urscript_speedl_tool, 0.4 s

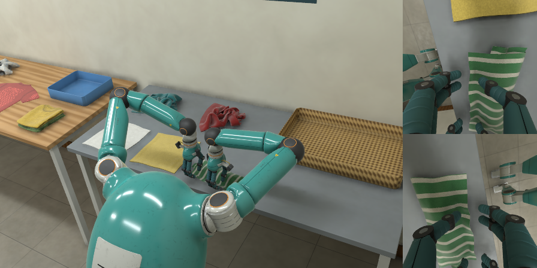R -35 1112 1269, 1 100 3, -66 3 -75, 31, tips 0 -25 146, 12 23 147, -12 23 147. L -135 1110 1349, 3 100 2, 65 -4 76, 31, tips 0 24 146, 12 -23 147, -12 -23 147. Base. Camera 1153, -5 56 82, 100 10 0

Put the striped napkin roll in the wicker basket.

speedl(in_tool([0.000, -0.024, -0.053, 0.08, 0.01, 0.00]), a=5) # right
rq_move(176) # right
set_thumb([0.000, -0.007, 0.000]) # right
set_index([0.000, 0.007, 0.000]) # right
set_middle([0.000, 0.007, 0.000]) # right
speedl(in_tool([0.000, 0.023, -0.055, -0.09, 0.00, 0.00]), a=5) # left
rq_move(176) # left
set_thumb([0.000, 0.007, 0.000]) # left
set_index([0.000, -0.007, 0.000]) # left
set_middle([0.000, -0.007, 0.000]) # left
set_base([0.000, 0.000, 0.000])
